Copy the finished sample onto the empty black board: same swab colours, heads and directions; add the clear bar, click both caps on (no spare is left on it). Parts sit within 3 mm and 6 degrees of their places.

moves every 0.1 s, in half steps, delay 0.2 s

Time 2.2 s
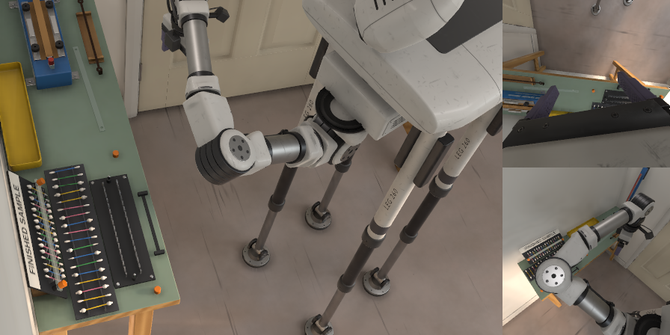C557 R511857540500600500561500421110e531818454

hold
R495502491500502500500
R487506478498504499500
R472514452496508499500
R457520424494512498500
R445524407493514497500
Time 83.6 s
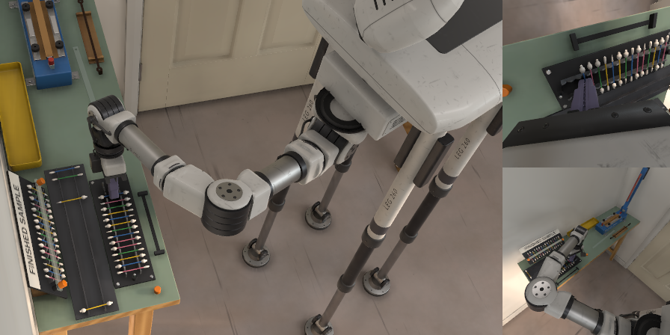C557 R477911483510594467527466410001e535840439

hold
hold
R500498500
R499488504
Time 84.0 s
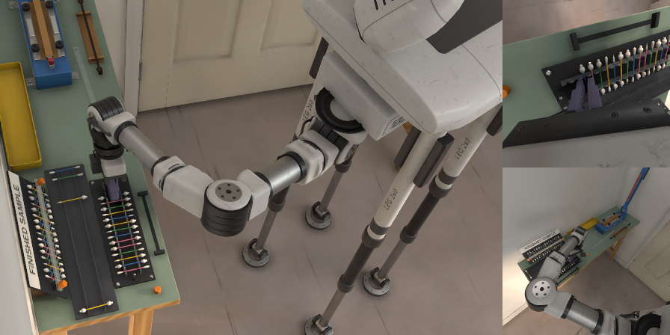C557 R477912483510594467527466410011e534840439

R496476509
R492470510
R484472508500500500504
R461480517
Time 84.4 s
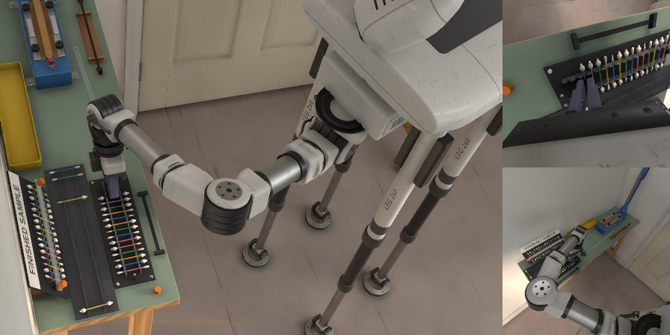C557 R477908484510594467527466410006e534838440

R438488527
R423496531
R418498532
R418500532499498502500
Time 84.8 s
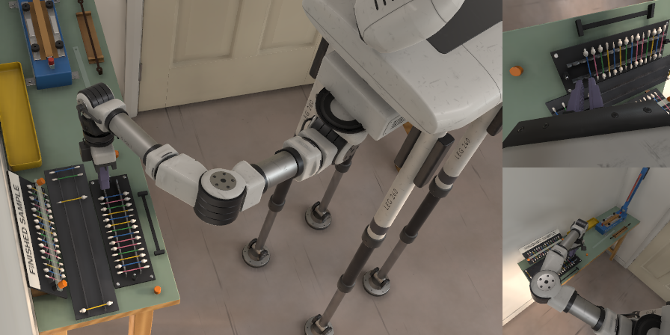C557 R468905488510594468527466410010e527838448

R423504531
R445512523
R469516513
R486512503
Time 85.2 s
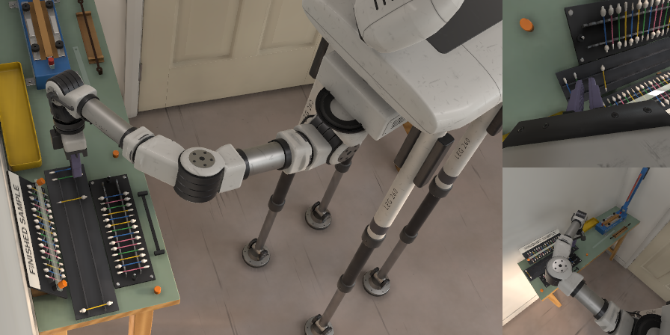C557 R452905494511594467528466410010e518842461

R495506502
hold
hold
R500514494
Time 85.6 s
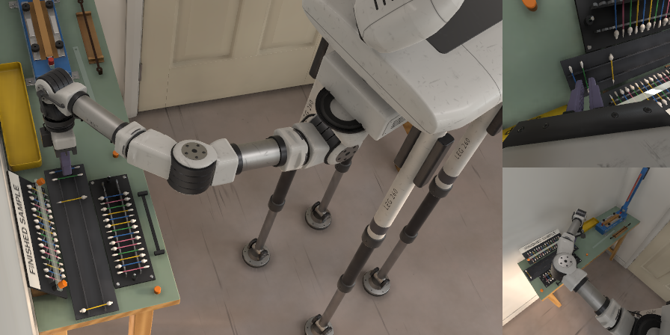C557 R449907495510594467529466411010e517843463

R502526490
R504528491
R502518494
R501510496
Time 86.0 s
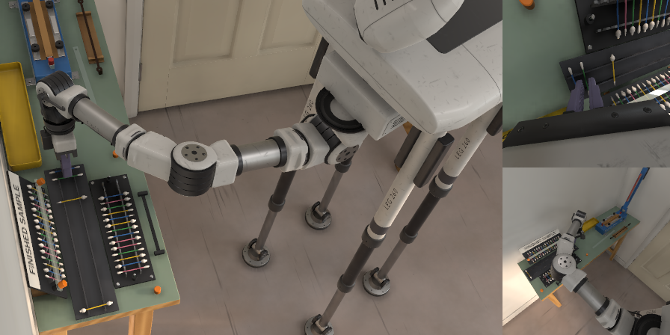C557 R449910494510594467529466410010e517844462

hold
hold
R500500500500500500490
hold
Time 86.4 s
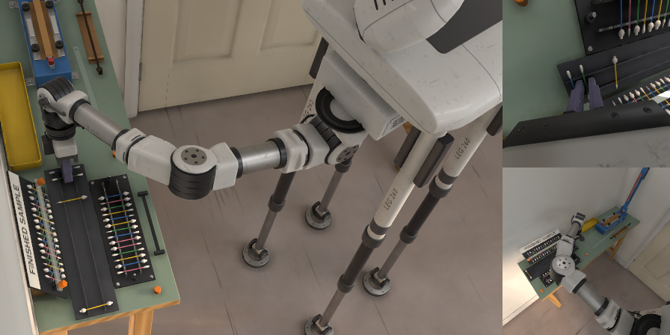C557 R450912493510594467529466410010e518845461

hold
hold
hold
hold
R500498500
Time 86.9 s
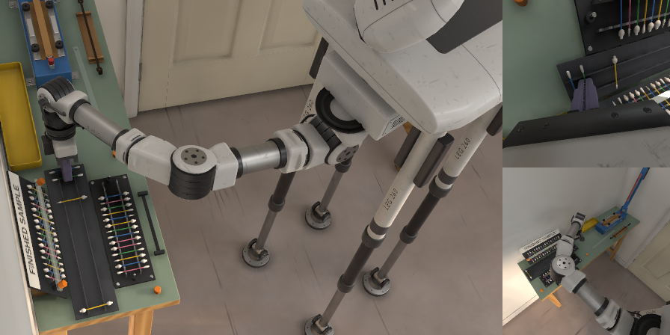C557 R450912493510594467529466410001e518845461

R500486500
R500474500
R507466499
R522468494
R554476485
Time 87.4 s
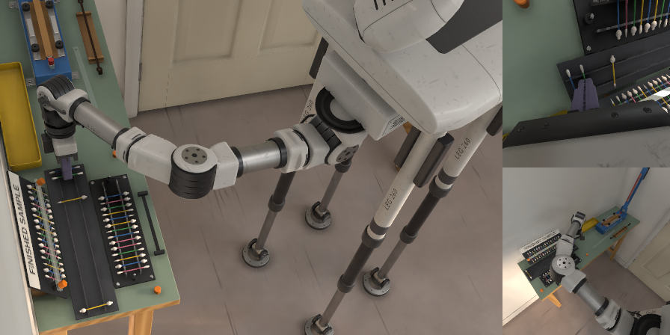C557 R450910493510594467528466410001e518844461

R585486476501502498500
R602494472
R601500474
R577510481
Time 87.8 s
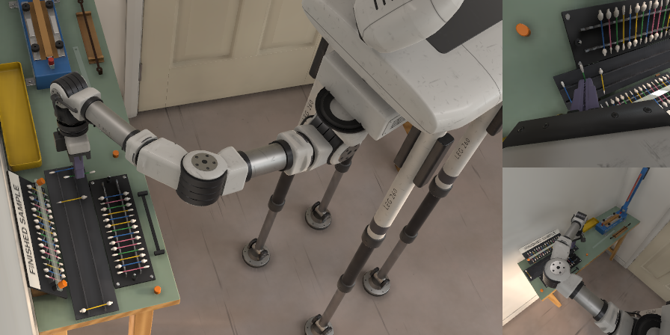C557 R462905490510594467528466410001e526838449

R546516486
R519514495
R507506499
hold
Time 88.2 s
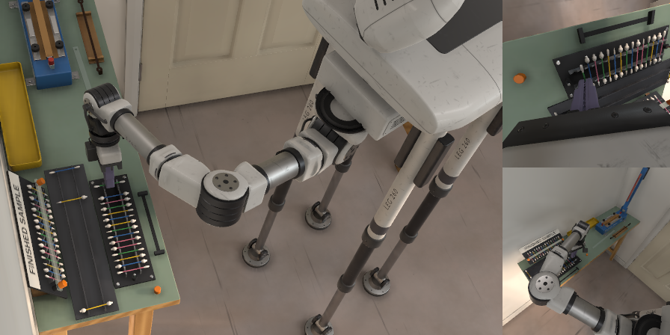C557 R475906486509594467527466410001e532837442

hold
R500512500
R500522500
R500524500
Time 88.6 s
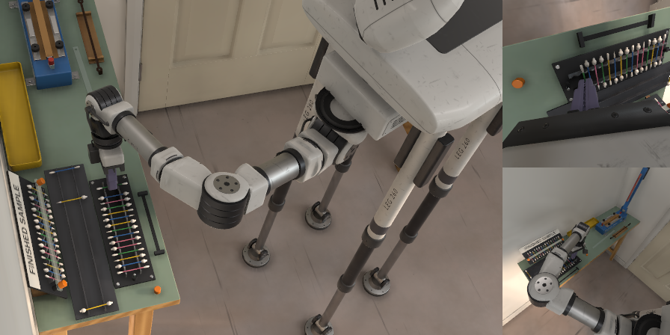C557 R476907486510594467527466410001e533838441

R500516500
R500510500
R500506500500502500510
R500502500500502500507
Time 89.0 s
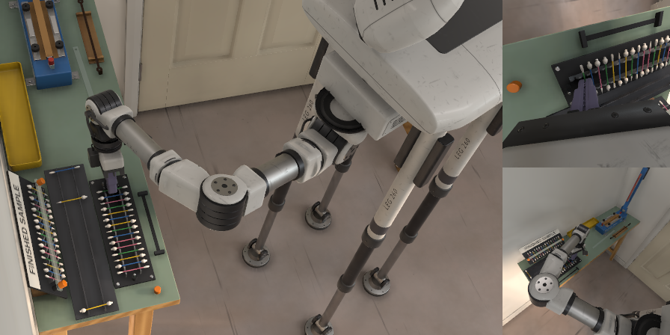C557 R476911486510594467527466410001e532839441

R500500500500500500500
hold
R500498500
R500488504
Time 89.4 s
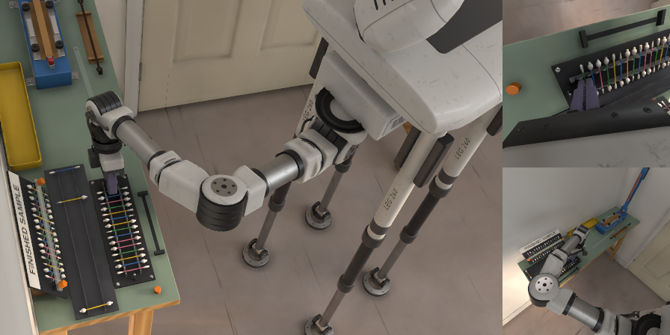C557 R476912486510594467527466410008e532840441

R497476507
R491470505506500502500
R480472496511500504504
R454480481520498508500
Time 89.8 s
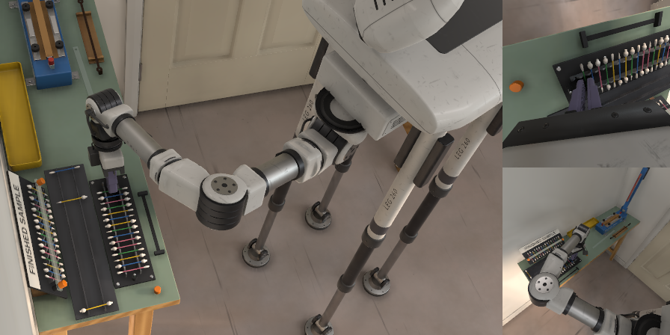C557 R476909487510594467527466410006e532838442

R428488471529496509500
R413496465534496512500
R415502466532498511500
R437510475525498508500
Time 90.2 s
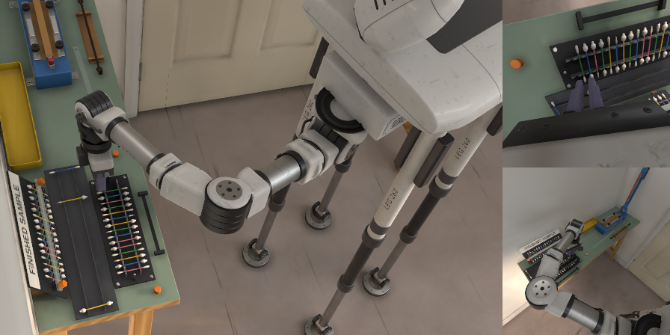C557 R467905484506598480530479407010e534840439

R462516487517498507500
R483514495509500506500
hold
hold
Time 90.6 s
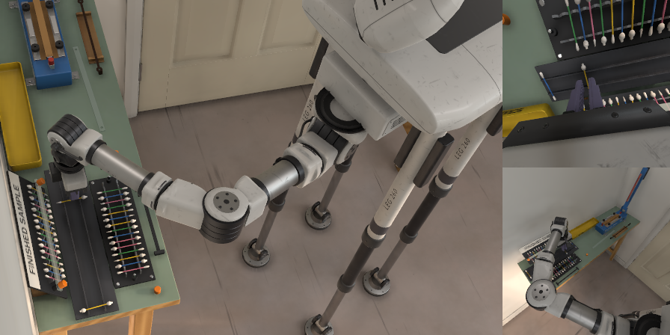C557 R454906479501600499532498405010e534846438

R500500500500500500500
R500502500
R500514500
R502524501
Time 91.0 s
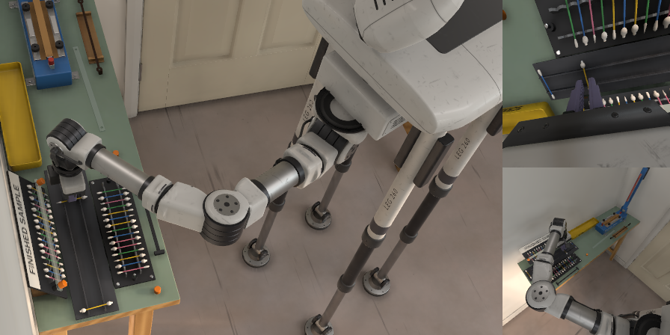C557 R453907479500600500532500405010e534847437

R502526501
R500518500500500500490
R500510500
hold
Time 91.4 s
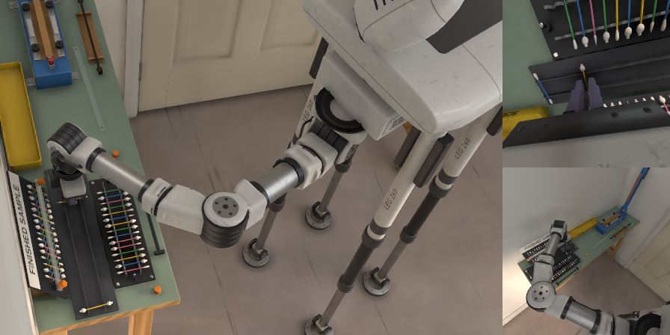C557 R453912479500600500532500405010e534849437

hold
hold
hold
R500498500
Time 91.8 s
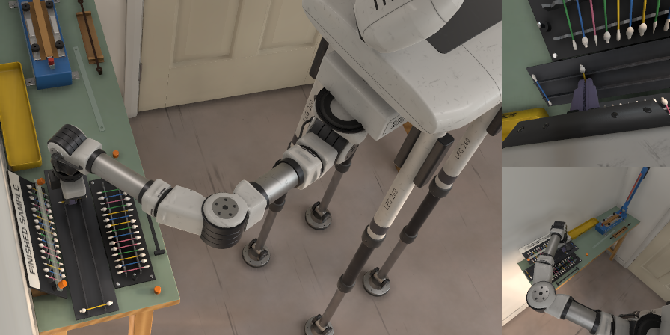C557 R454912479500600500532500405001e534850437

R500486500
R500474500500498500500
R500474500500484500500
R502482501500464500500
R509482506500432500500
